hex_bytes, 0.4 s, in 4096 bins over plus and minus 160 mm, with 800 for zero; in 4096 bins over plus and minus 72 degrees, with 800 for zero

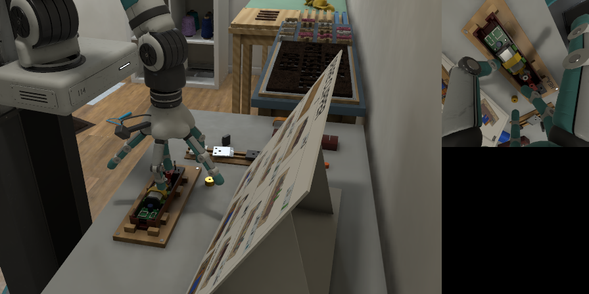R -105 482 754, -1 100 0, 25 1 97, 81, tips 0 -54 147, 113 -37 129, 11 15 147, -43 59 147, -112 -37 129. Base. Camera 1364, 0 50 87, 100 0 0

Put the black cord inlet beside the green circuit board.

76BB9880E7FF800B9D9DD8008AF80180080080080080080086D76E801800800800800800800
